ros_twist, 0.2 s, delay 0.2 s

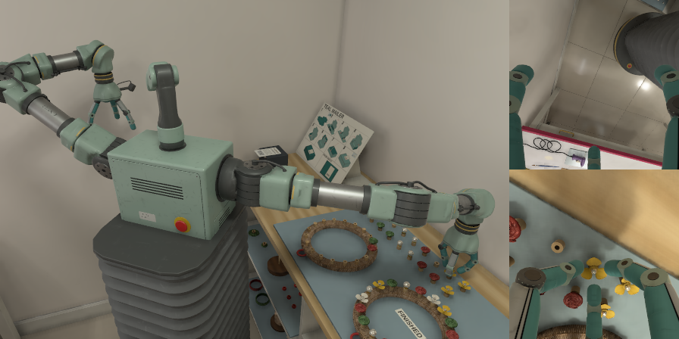R 273 -769 870, 0 0 -100, -79 -61 0, 28, tips 0 -22 147, 19 11 146, -19 11 146. L 263 398 1198, 0 0 -100, 0 -100 0, 142, tips 0 82 147, 71 -41 147, -71 -41 147. Base. Camera -695 -488 1657, 83 30 -48, 34 -94 -1

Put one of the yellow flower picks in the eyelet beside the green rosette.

right_twist: {linear: {x: 0.002, y: 0.001, z: -0.006}, angular: {x: 0.00, y: 0.00, z: 0.00}}
right_gripper: {position: 0.028}
right_thumb: {thumb_x: 0.000, thumb_y: 0.000, thumb_z: 0.000}
right_index: {index_x: 0.000, index_y: 0.000, index_z: 0.000}
right_middle: {middle_x: 0.000, middle_y: 0.000, middle_z: 0.000}
left_twist: {linear: {x: 0.000, y: 0.000, z: 0.000}, angular: {x: 0.00, y: 0.00, z: 0.00}}
left_gripper: {position: 0.142}
left_thumb: {thumb_x: 0.000, thumb_y: 0.000, thumb_z: 0.000}
left_index: {index_x: 0.000, index_y: 0.000, index_z: 0.000}
left_middle: {middle_x: 0.000, middle_y: 0.000, middle_z: 0.000}
cmd_vel: {linear: {x: 0.000, y: 0.000}, angular: {z: 0.00}}
